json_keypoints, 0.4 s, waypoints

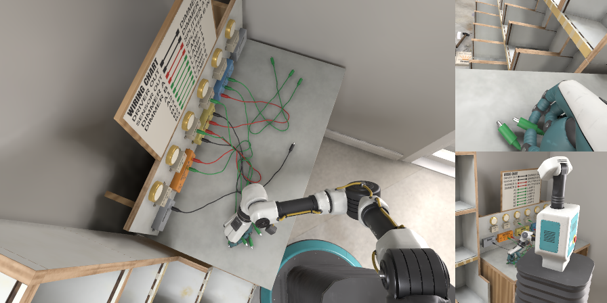R 356 -268 789, -17 24 -96, 81 59 0, 0, tips 17 35 106, 18 56 108, 6 45 63, -10 43 56, -22 42 51. Base. Camera 339 -236 1985, 5 -29 -96, -100 1 -6
{"arm": {"points": [376.6, -296.5, 904.1, 347.6, -274.2, 789.3, 364.1, -262.2, 789.3], "thumb": [16.8, 35.0, 105.8], "index": [18.5, 56.2, 108.2], "middle": [6.4, 44.7, 63.0], "ring": [-10.0, 43.0, 55.6], "little": [-21.9, 42.1, 50.8]}, "base": [0.0, 0.0, 0.000]}

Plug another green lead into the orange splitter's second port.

{"arm": {"points": [394.4, -306.9, 933.8, 360.1, -285.6, 820.4, 378.8, -278.8, 817.8], "thumb": [17.9, 40.1, 103.6], "index": [19.5, 51.1, 104.8], "middle": [6.3, 44.8, 63.6], "ring": [-10.2, 43.5, 55.4], "little": [-21.6, 42.1, 50.7]}, "base": [0.1, -0.1, 0.000]}
